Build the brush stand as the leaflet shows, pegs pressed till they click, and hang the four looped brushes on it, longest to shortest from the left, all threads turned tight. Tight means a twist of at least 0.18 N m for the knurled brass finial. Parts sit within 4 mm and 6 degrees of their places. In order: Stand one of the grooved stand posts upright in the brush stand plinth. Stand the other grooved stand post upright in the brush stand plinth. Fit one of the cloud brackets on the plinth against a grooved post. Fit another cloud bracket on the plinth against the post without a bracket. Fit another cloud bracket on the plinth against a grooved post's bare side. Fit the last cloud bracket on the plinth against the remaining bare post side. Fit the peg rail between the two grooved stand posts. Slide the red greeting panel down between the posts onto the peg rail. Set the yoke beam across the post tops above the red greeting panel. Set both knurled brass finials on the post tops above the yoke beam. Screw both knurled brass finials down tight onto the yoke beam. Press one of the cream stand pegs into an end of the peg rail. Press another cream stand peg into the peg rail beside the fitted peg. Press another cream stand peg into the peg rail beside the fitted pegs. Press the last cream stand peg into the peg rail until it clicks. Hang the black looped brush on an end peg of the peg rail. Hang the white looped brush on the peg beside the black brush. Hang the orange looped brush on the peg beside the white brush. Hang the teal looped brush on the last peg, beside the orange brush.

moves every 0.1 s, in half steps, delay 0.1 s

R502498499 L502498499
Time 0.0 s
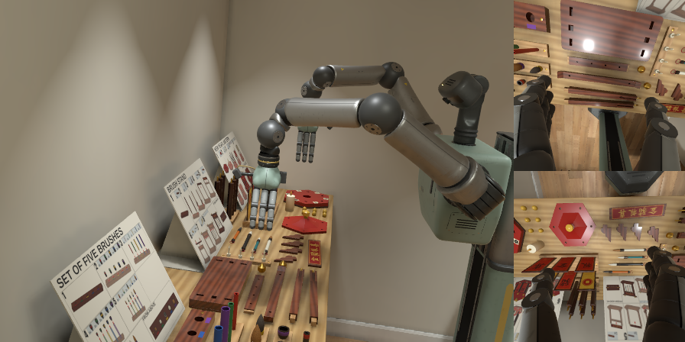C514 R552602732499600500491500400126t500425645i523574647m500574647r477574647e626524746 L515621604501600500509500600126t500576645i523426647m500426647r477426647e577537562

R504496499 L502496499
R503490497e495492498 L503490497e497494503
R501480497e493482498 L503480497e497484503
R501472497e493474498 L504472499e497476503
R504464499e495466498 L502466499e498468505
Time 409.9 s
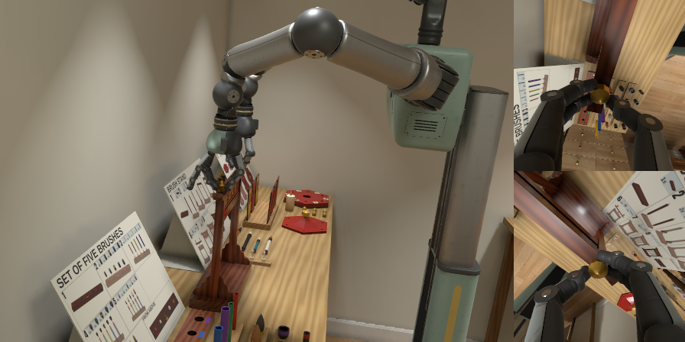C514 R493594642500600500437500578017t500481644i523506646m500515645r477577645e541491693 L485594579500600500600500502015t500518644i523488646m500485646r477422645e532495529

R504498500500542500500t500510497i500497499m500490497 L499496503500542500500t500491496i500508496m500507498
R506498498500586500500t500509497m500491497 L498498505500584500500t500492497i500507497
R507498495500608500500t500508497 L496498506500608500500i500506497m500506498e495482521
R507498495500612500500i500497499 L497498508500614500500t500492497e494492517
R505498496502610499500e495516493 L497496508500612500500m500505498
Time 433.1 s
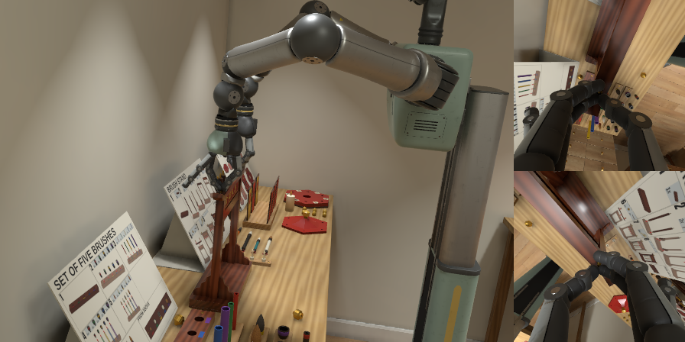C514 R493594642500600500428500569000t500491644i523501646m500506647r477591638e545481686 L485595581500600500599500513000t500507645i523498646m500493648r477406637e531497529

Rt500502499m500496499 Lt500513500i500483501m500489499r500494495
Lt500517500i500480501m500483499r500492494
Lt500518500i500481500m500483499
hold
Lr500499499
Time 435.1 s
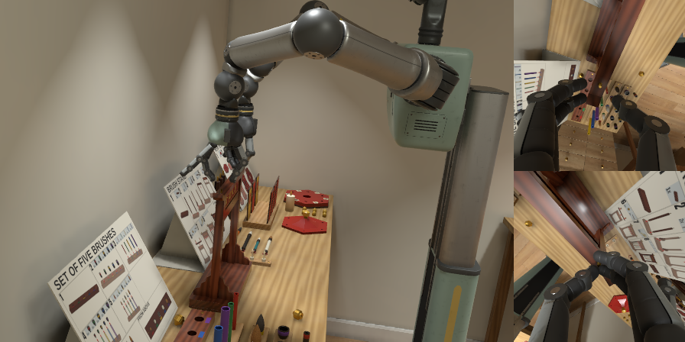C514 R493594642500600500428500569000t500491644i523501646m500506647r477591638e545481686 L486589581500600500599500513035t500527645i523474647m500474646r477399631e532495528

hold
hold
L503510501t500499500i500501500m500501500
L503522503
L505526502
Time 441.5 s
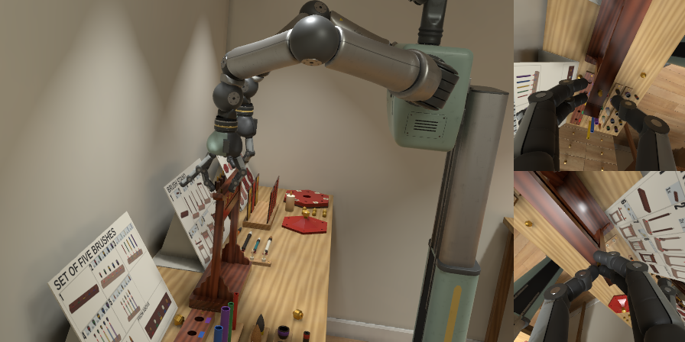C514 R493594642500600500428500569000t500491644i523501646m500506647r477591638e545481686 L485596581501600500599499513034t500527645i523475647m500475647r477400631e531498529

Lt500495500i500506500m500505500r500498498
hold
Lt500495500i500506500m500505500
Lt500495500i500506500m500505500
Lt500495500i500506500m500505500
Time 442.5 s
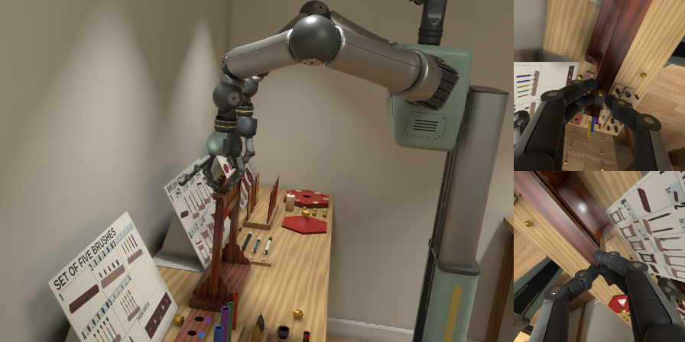C514 R493594642500600500428500569000t500491644i523501646m500506647r477591638e545481686 L485596581500600500599499513011t500516645i523489647m500487647r477397629e531498529

Lt500495500i500506499m500505500
Lt500495500m500505500
Lt500495500m500505500
Lt500495500i500501500
Lt500498499i500502500m500502499r500501501
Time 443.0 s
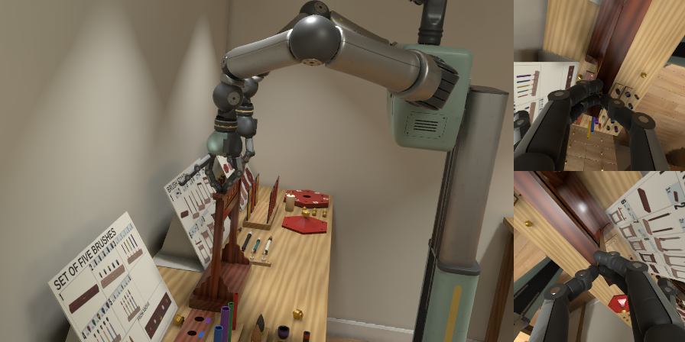C514 R493594642500600500428500569000t500491644i523501646m500506647r477591638e545481686 L485596581501600500599499513000t500510645i523496646m500493647r477397629e531498529

Lt500495498i500504499m500505498r500505504
Lt500496498i500503499m500504498r500506505
L503498503r500506505
Lr500506505
Lt500497499r500506505
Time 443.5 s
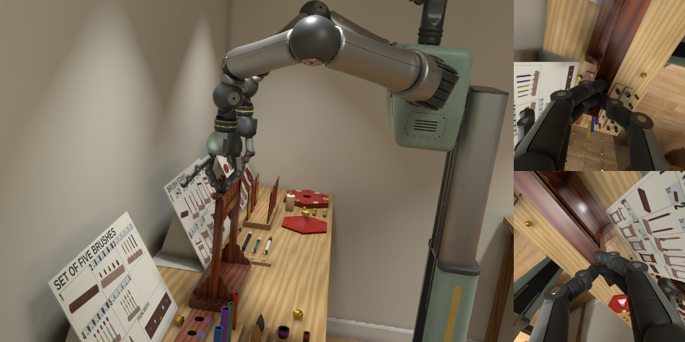C514 R493594642500600500428500569000t500491644i523501646m500506647r477591638e545481686 L485596581501600500599499513000t500507644i523499645m500494647r477403634e531498529

Rm500497499 Lr500506504
Rt500497500i500505501m500502500r500503498 Lt500502500i500495501m500499499r500501500
Rt500489500i500515501m500511500r500508494 Lt500511501i500485502m500490500r500494495
Rt500484501i500520501m500516500r500510492 Lt500517500i500479501m500485499r500489491
Ri500518500m500516500r500509493 Lm500485500r500490492
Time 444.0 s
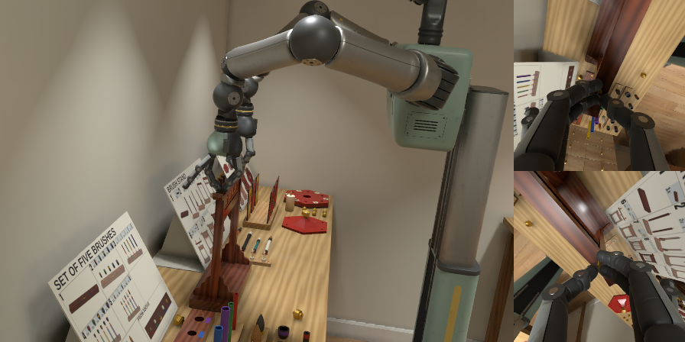C514 R493594642500600500428500569006t500487644i523509646m500510647r477595635e545481686 L485596581501600500599499513004t500511645i523492647m500490646r477405635e531498529

Ri500511500 Li500489500
Rt500496500m500504500
Rm500501500 Lt500503500
R503492501 L503494501
R503454501 L503472501e501482508
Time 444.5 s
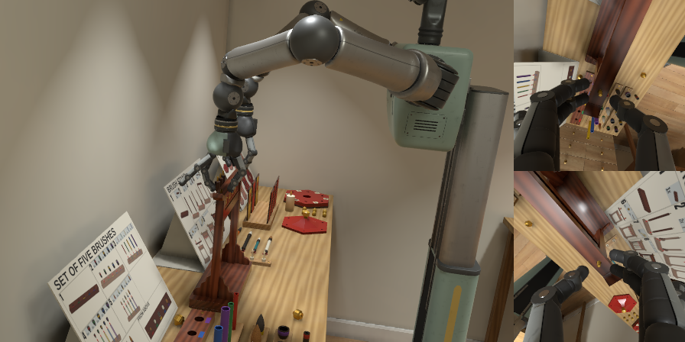C514 R493594642500600500428500569030t500476645i523523647m500523647r477602629e545481686 L485596581501600500599499513029t500524645i523478647m500477646r477398629e531498529

R503422503 L500450500500504500500t500502500i500498500m500498500
R506440504 L487444494503522501500t500505500i500495500m500495500
R505478502 L466454485506542504500i500495500m500495500
L451480478508554505500
L447510477509558507500
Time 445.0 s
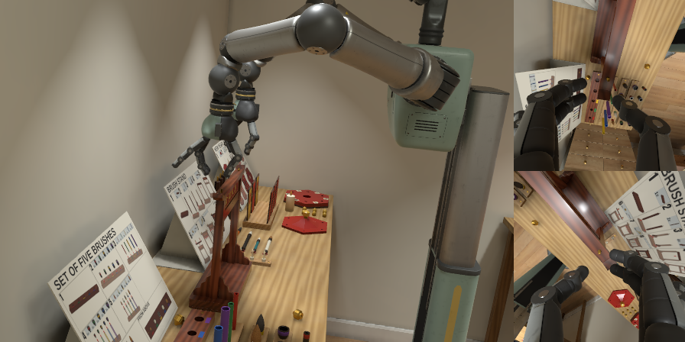C514 R494583643499600500428500569030t500476645i523523647m500523647r477602629e548474687 L480585578499600503600502491037t500528645i523473647m500473647r477397629e533493528

L444542476510558509500e491516505
R503498501 L448568477508558510500e485532510
L454582479508554510500e481556507
L461588483506548511500e480566510
L468578484506540511500e482552515
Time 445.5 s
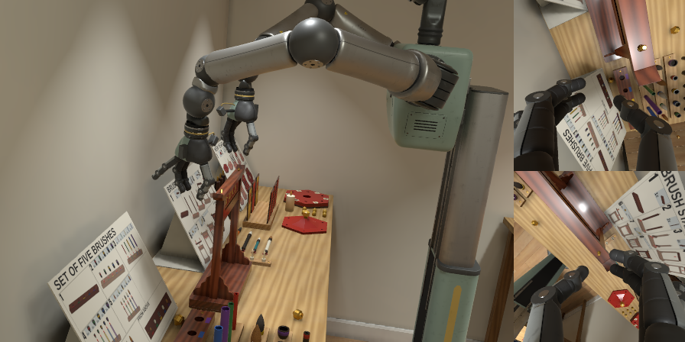C514 R493583642500600500428500569030t500475645i523523647m500523647r477602629e548474687 L465600572496599513582511444040t500529645i523472647m500472647r477397629e531500528

L477558490505530507500e486542514
L488528496502516506500e491528510
L500508500
hold
hold
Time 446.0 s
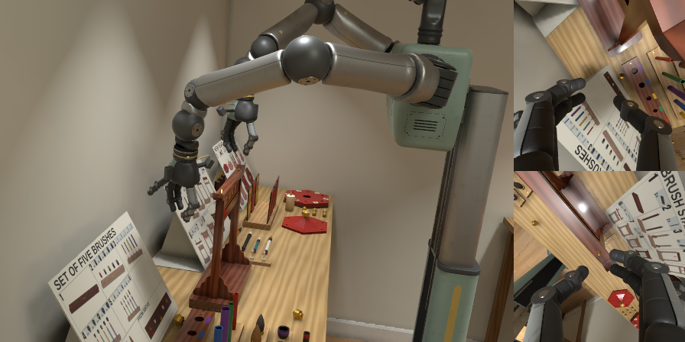C514 R493583642500600500428500569030t500475645i523523647m500523647r477602629e548474687 L461611570494598517569516430040t500529645i523472647m500472647r477397629e528508530

hold
hold
Lt500503501i500496501m500498501
Lt500514504i500483502m500487503
Lt500526504i500457500m500470503
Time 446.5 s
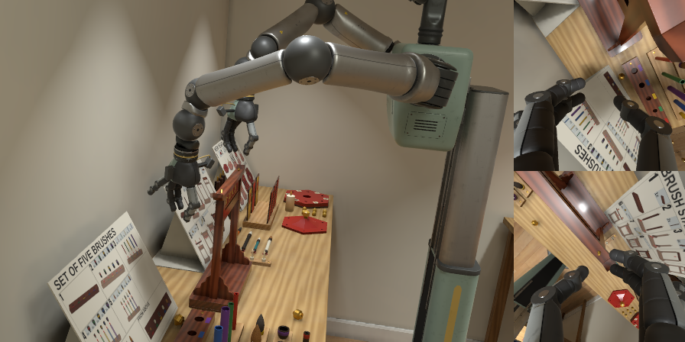C514 R493583642500600500428500569030t500475645i523523647m500523647r477602629e548474687 L461611570494598517569516430042t500530645i523471647m500471647r477397629e528508530

Lt500537501i500434485m500461500
Lt500534498i500443481m500465497
Lm500479496
Lt500513497i500485489
Lt500509497
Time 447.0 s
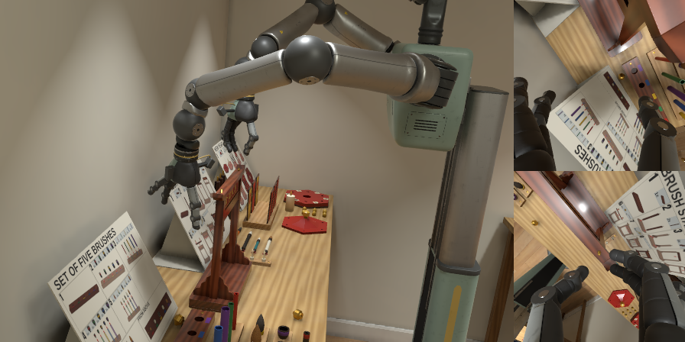C514 R493583642500600500428500569030t500476645i523523647m500523647r477602629e548474687 L461611570494598517569516430124t500570647i523402633m500428647r477397629e528508530

Lt500505498
L503498503501508502500t500499499m500504500
L503498501502522506500t500494499m500507500
L504498500503538514500t500491500m500510500
L506498500504554518500t500490500m500510500e512508476
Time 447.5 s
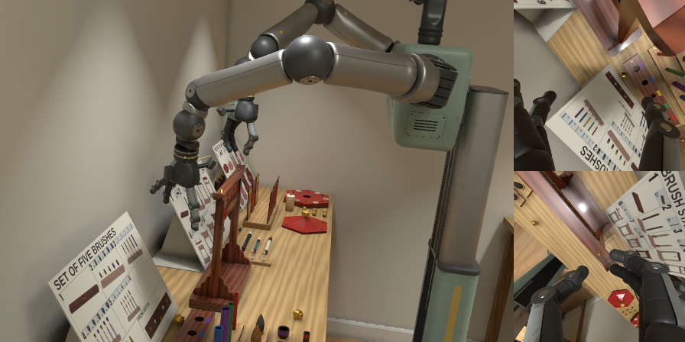C514 R493583642500600500428500569030t500475645i523523647m500523647r477602629e548474687 L461611570493598518560519423121t500570645i523398629m500432647r477397629e529508529

L504498500506564521500t500490500m500511500
L502498499506566521500t500492500m500511500e510514481
L504514494506566521500t500494499m500511500
L508544488506562521500t500494499m500511500
L509572479504548516500t500494499m500512500
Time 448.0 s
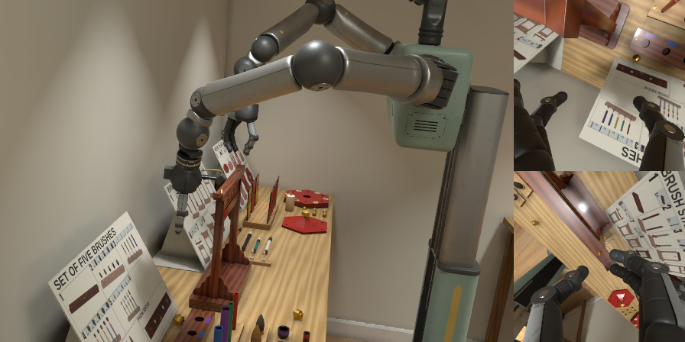C514 R493583642500600500428500569030t500475645i523523647m500523647r477602629e548474687 L461614569488595530503530405093t500559645i523398629m500448647r477397629e533510522

L511594472501526508500t500493500m500512500e499568503
L513610467500510504500t500492500m500512500
L514614465t500491500m500511500
L515612466t500491500m500512500
L514610469t500491500m500505500
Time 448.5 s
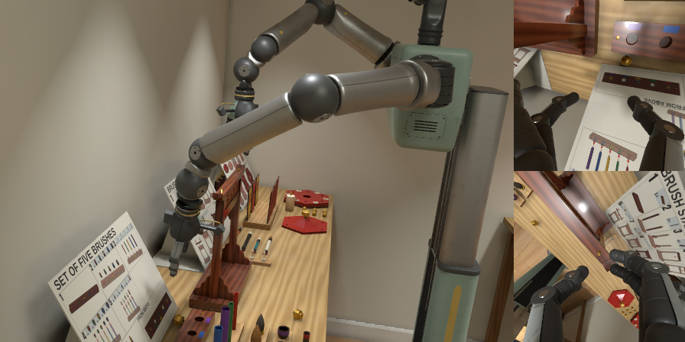C514 R493583642500600500428500569030t500475645i523523647m500523647r477602629e548474687 L464642560489594533484531406067t500549645i523398629m500464647r477397629e533526521

L515602471t500491500m500505500
L510578477t500491500m500503500
L509552484t500490500
L504520494t500489500
L503500501t500498500i500500501m500506499r500501501
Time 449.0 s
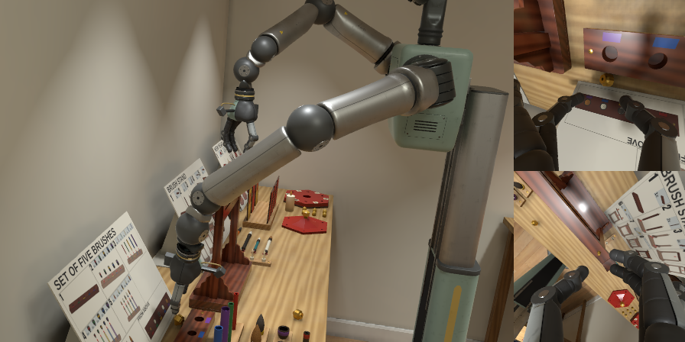C514 R493583642500600500428500569030t500475645i523523647m500523647r477602629e548474687 L466663554488594533484531406048t500537645i523398629m500471647r477397629e533543528

Lt500499500i500499500m500501500r500500501
Lt500498500
Lm500500499
Lt500498500m500499500
Lr500499499
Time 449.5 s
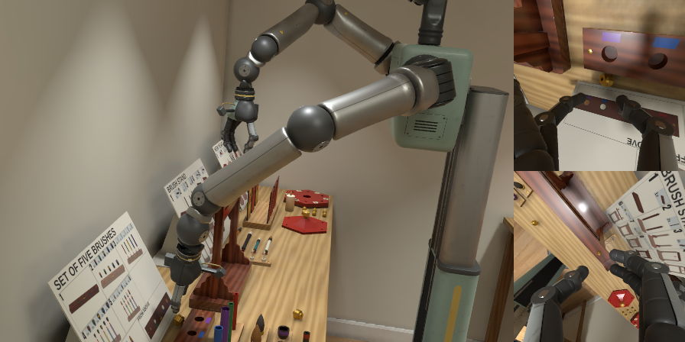C514 R493583642500600500428500569030t500475645i523523647m500523647r477602629e548474687 L466663554488594533484531406042t500533645i523397629m500473646r477399630e533543528

Lt500497500e505520507
Lr500498498e510530505
L506500500e510532505
Le507528508
Le506526511
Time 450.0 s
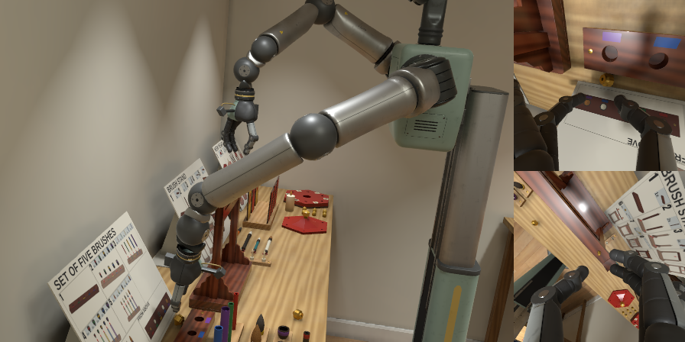C514 R493583642500600500428500569030t500476645i523523647m500523647r477602629e548474687 L466664554488594533484531406040t500530645i523397629m500473647r477399631e535548527

Le505526513
L505498502e504526516
Le504526518
L505496502502500499500e503526518
Le501524519
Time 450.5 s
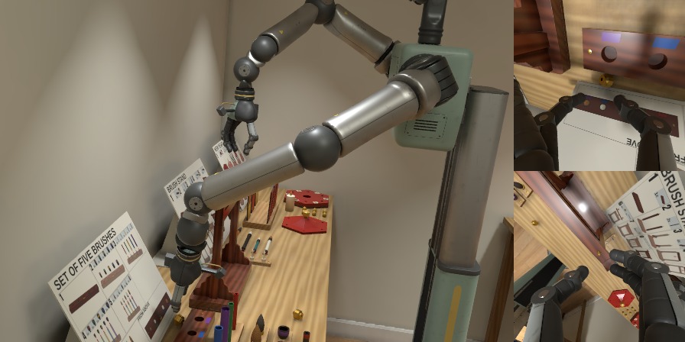C514 R493583642500600500428500569030t500475645i523523647m500523647r477602629e548474687 L466663554488594533484531406040t500530645i523397629m500473647r477399631e538554528

Le500522522
Le500520522
L505498502e500520522
Le500518522
L505498502e498518522
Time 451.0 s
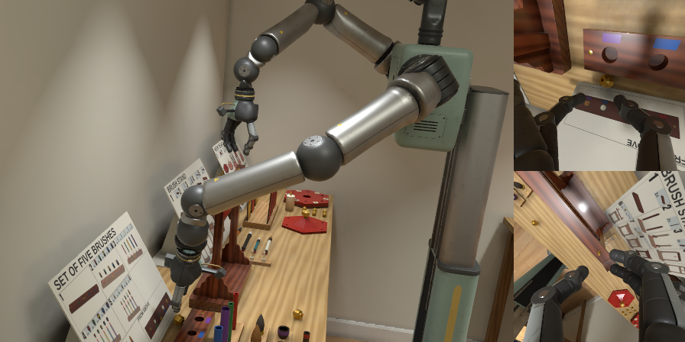C514 R493583642500600500428500569030t500475645i523523647m500523647r477602629e548474687 L466663554488594533484531406040t500530645i523397629m500473647r477399631e540560530

Le498516522
Le498514522
L505496502
Le499512520
Le500516522
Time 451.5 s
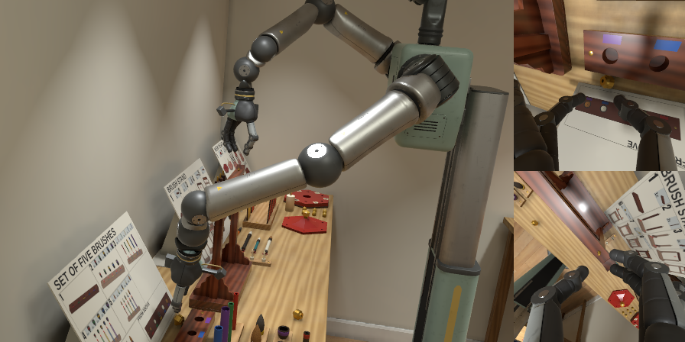C514 R493583642500600500428500569030t500475645i523523647m500523647r477602629e548474687 L466663554488594533483531406040t500530645i523397629m500473647r477399631e541564533

L508498503e501516519
Le499514515
Le501512515
L506496504e501514515
Le502514516
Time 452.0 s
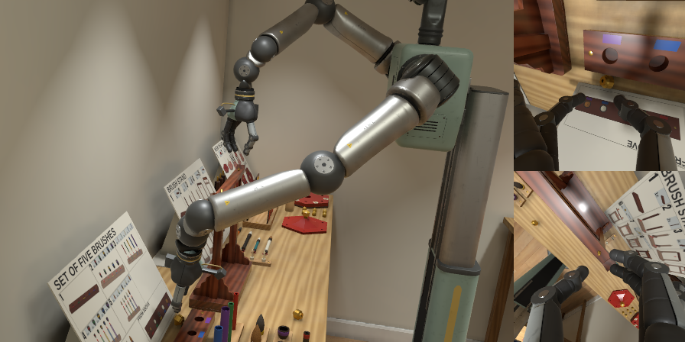C514 R493583642500600500428500569030t500475645i523523647m500523647r477602629e548474687 L466663554488594533484531406040t500530645i523397629m500473647r477399631e544569536

L504498505500500500500e503514518
Le502516523
L505506507496506495500
L498508505489514493500e454464532
L495516508483522489500e437444547
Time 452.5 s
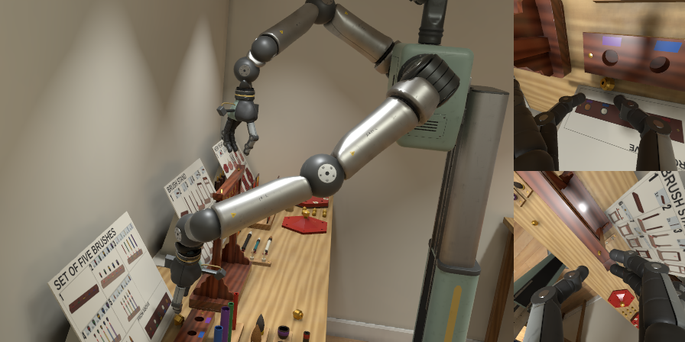C514 R493583642500600500428500569030t500475645i523523647m500523647r477602629e548474687 L466665554491594532481530406040t500530645i523397629m500473647r477399631e544572540

L495522510482526487500e440444555
R503498503 L497524516482524487500e460466553
L505528513485520489500
L507526506
L509522501
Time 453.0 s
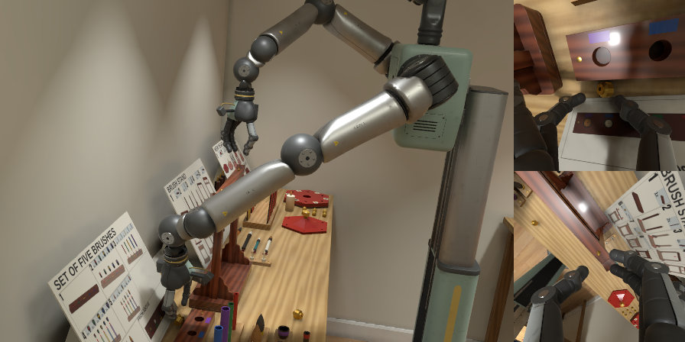C514 R493583643500600500428500569030t500475645i523523647m500523647r477602629e548474687 L464672556507598520465521409039t500530645i523397629m500473647r477399631e533563552

L510514498498500501500e505518537
Le502510527
L510498505
L506496500
hold
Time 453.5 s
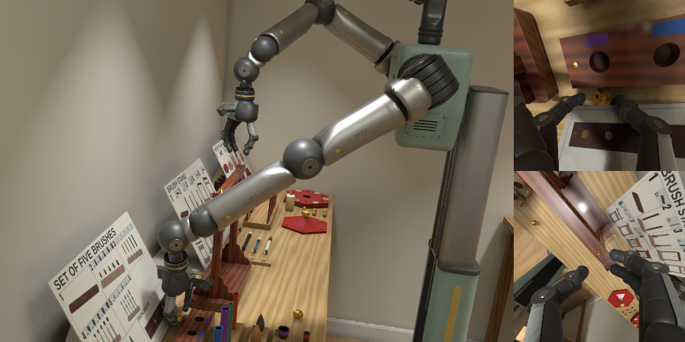C514 R493583643500600500428500569030t500475645i523523647m500523647r477602629e548474687 L465676556507598519465520409040t500530645i523397629m500473647r477399631e535567558

hold
hold
hold
L504496505501498504500e526538512
L508498503504498509500e557576521
L513500501504496516500
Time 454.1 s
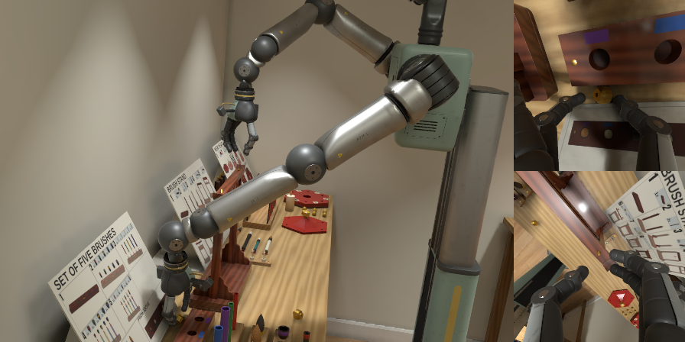C514 R493583642500600500428500569030t500475645i523523647m500523647r477602629e548474687 L464676556505598520465520408040t500530645i523397629m500473647r477399631e537570559

L513500499505496519500
L510502503506496517500
L507502502505496513500
hold
hold
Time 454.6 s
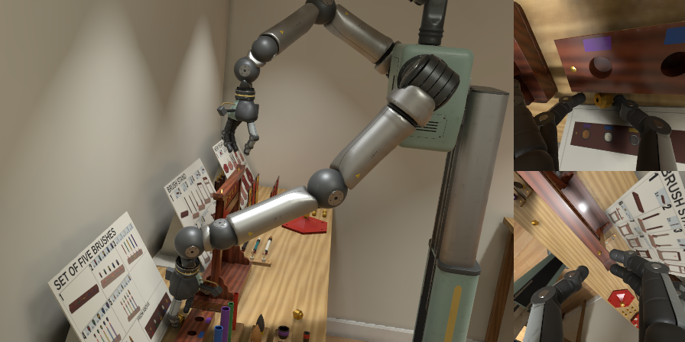C514 R493583642500600500428500569030t500475645i523523647m500523647r477602629e548474687 L466677556491597524466519408039t500530645i523398629m500473647r477399631e552586565

hold
hold
L503498501501500502500
L503500501
L503504503t500500499
L503496501
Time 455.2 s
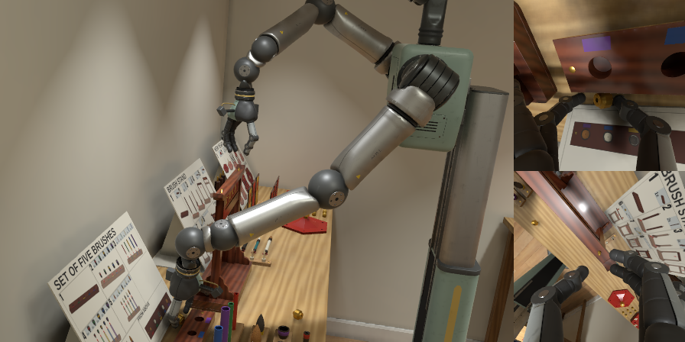C514 R493583642500600500428500569030t500475645i523523647m500523647r477602629e548474687 L466677556490597524466519408039t500529645i523398629m500473647r477399631e553587565

L503496503t500501500
hold
hold
hold
hold
L501496497
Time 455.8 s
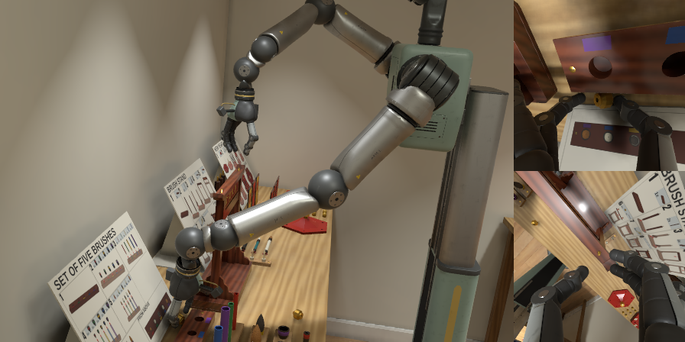C514 R493583642500600500428500569030t500475645i523523647m500523647r477602629e548474687 L465677556490597524466519408039t500530645i523398629m500473647r477399631e553587565

L500498494t500499500m500502500r500498498
Lt500495500m500505500
hold
Lm500505500
Lt500496500m500505500
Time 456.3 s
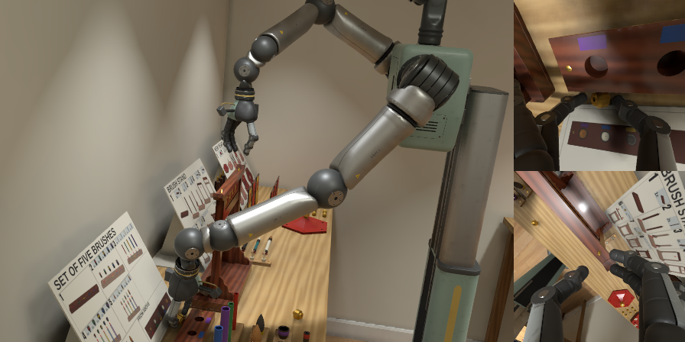C514 R493583642500600500428500569030t500475645i523523647m500523647r477602629e548474687 L465677555490597524466519408033t500527645i523398629m500476647r477400631e552586564

Lt500496500m500505500
Lt500496500m500505500
Lt500501500m500505500
Lt500498500m500504499
Lt500495498i500504503m500509496r500500499
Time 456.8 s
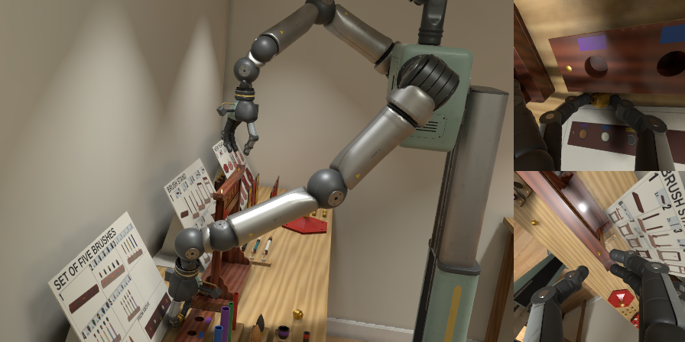C514 R493583642500600500428500569030t500475645i523523647m500523647r477602629e548474687 L465677555490597524466519408025t500523645i523398629m500481647r477400632e552586564

Lt500490497i500506505m500513495r500503503
Lt500490497i500506505m500513495r500506505
Lt500490497i500506505r500506505
Li500506505m500513495r500506504
Li500507505r500505504
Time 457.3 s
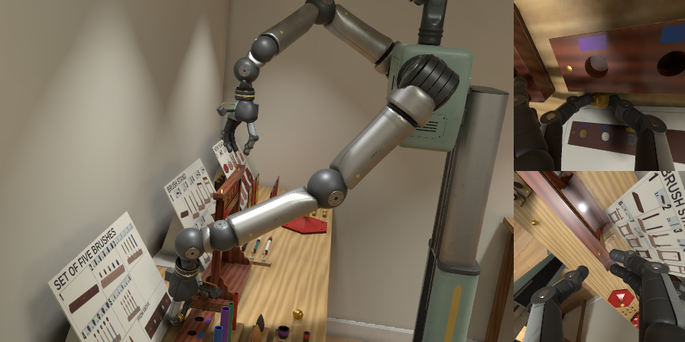C514 R493583642500600500428500569030t500475645i523523647m500523647r477602629e548474687 L465677555490597524466519408021t500522644i523404634m500483646r477405636e552586564

Li500507504r500504502
Li500505504r500505503
Li500506504m500513496
Li500507504r500506503
L503496501i500503502
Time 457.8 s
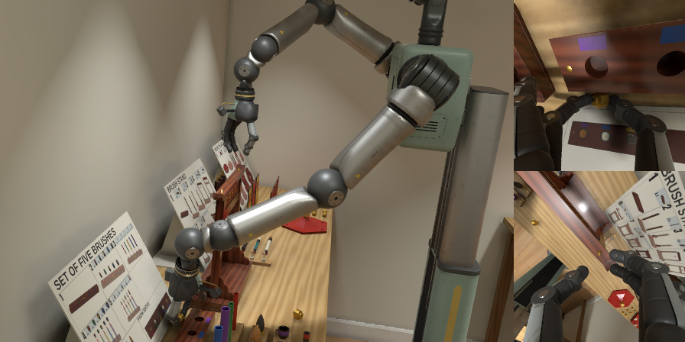C514 R493583642500600500428500569030t500475645i523523647m500523647r477602629e548474687 L465677555490597524466519408021t500522644i523412640m500483646r477413641e552586564

L503492501
L503488501i500501500r500504502
L504480499t500494498i500500499m500508497r500504502
L503470497t500495499i500498499m500506498r500501500
L501462497t500493498i500501500m500508497
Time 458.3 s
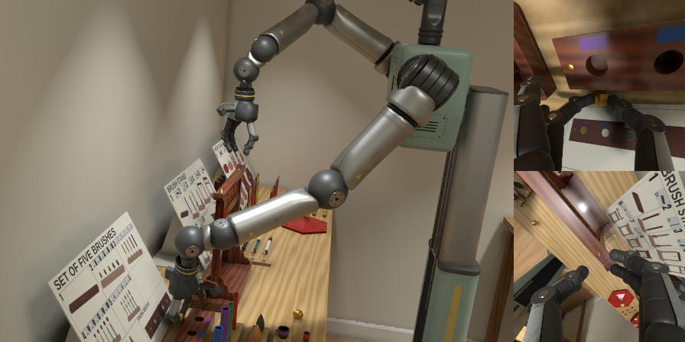C514 R493583642500600500428500569030t500475645i523523647m500523647r477602629e548474687 L465675555490597524466519408016t500520644i523417643m500486645r477419644e553587565

L501458497m500508497
L501464497t500494499i500501500m500508498
L502474499t500504503i500480486m500494504r500478485
L503486501t500502503m500495505r500478486
Lt500500503m500498504
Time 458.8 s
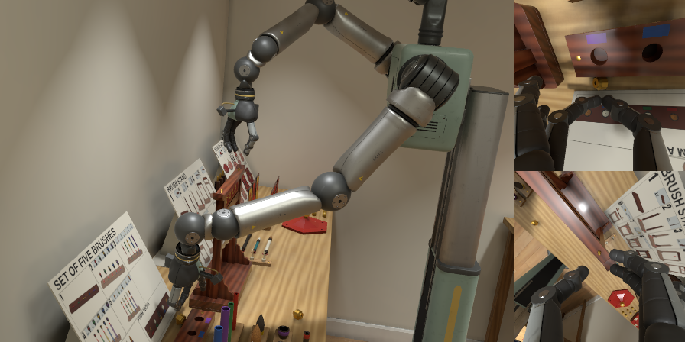C514 R493583642500600500428500569030t500475645i523523647m500523647r477602629e548474687 L465666554490597524466519408000t500513643i523414641m500495643r477416642e555589567

Lt500497501
Lt500495500m500506500
L503496501t500501500m500495500
Lt500505500m500490500
Lt500509500m500486500
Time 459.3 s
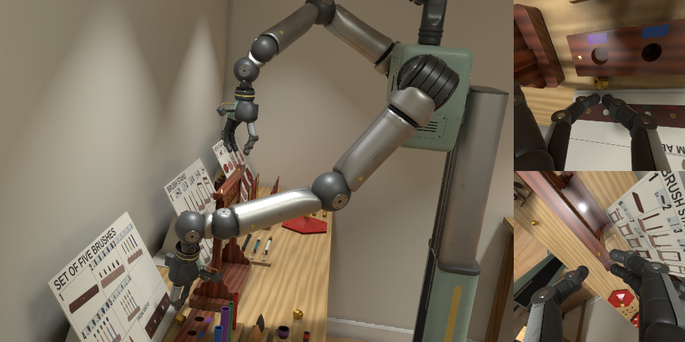C514 R493583642500600500428500569030t500475645i523523647m500523647r477602629e548474687 L465666554490597524466519408001t500512645i523398629m500494647r477397629e555589567

Lt500511500m500487500
Lt500512500m500487500
Lt500511500m500490500
hold
hold
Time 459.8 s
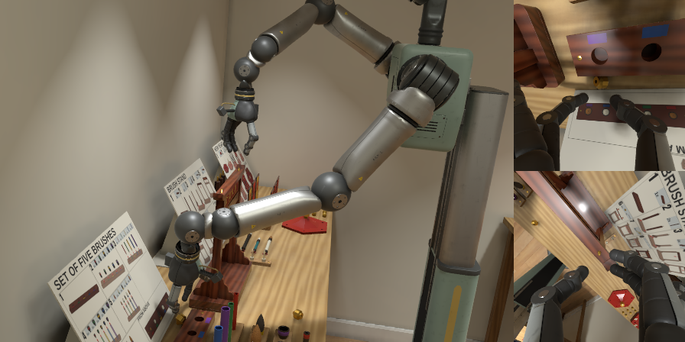C514 R493583642500600500428500569030t500475645i523523647m500523647r477602629e548474687 L465666554490597524466519408033t500526645i523398629m500475647r477397629e555589567

hold
hold
L503500503
L501506504497502499500
L502516506493504498500
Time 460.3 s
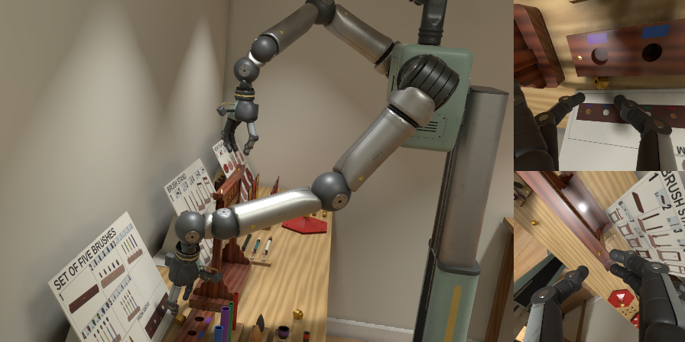C514 R493583642500600500428500569030t500475645i523523647m500523647r477602629e548474687 L465666554491597524466519408041t500530645i523398629m500472647r477397629e555589567

L503524507490506497500
L503530507490506497500
L502526506493504498500
L504522505
L503514503498502501500
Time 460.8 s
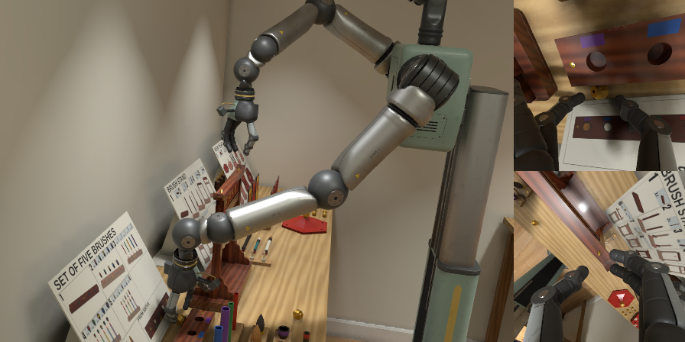C514 R493583642500600500428500569030t500475645i523523647m500523647r477602629e548474687 L465674555494598518462514409041t500530645i523397629m500472647r477397629e553587565

L503508501
L503502501500500500500
hold
hold
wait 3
L505494502
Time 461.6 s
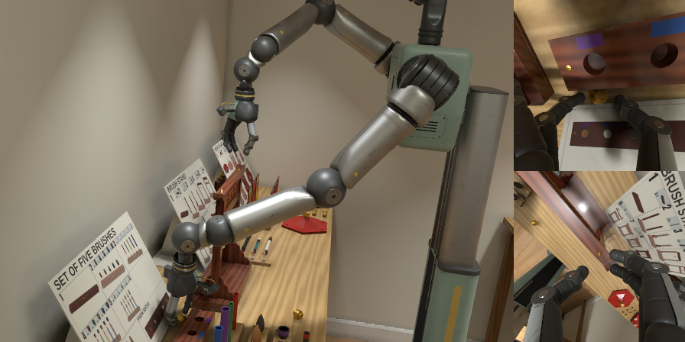C514 R493583642500600500428500569030t500475645i523523647m500523647r477602629e548474687 L465676555494598517461514409041t500530645i523397629m500472647r477397629e551586564

hold
hold
hold
L503498501
L503502501498500501500
L503506501496500500500
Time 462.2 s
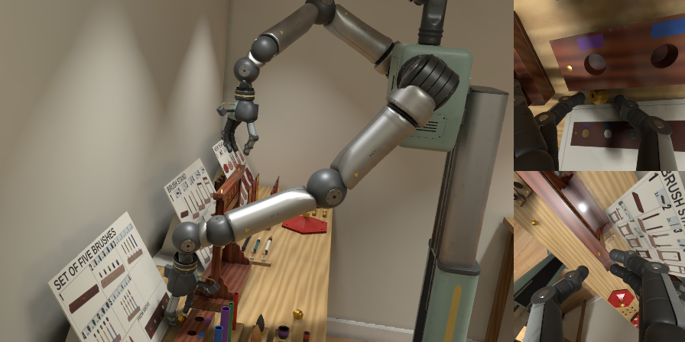C514 R493583642500600500428500569030t500475645i523523647m500523647r477602629e548474687 L465676555494598517461514409041t500530645i523397629m500472647r477397629e552586564

L503506503494500500500
L503504503
L503504503496500501500
L503496501500500500500
L505496502500500500500
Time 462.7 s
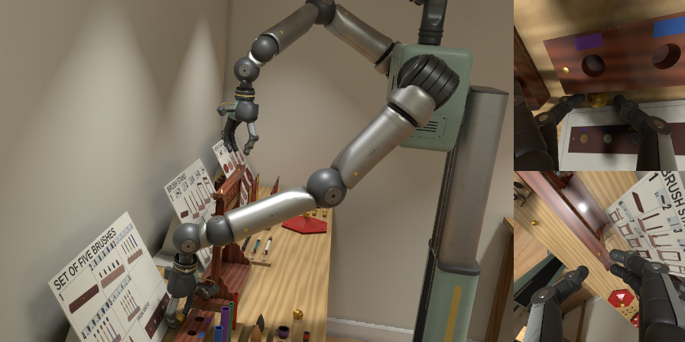C514 R493583642500600500428500569030t500475645i523523647m500523647r477602629e548474687 L465678555494599513462510408040t500530645i523397629m500472647r477397629e551586564

hold
hold
L503496501
hold
Lt500498500m500502500
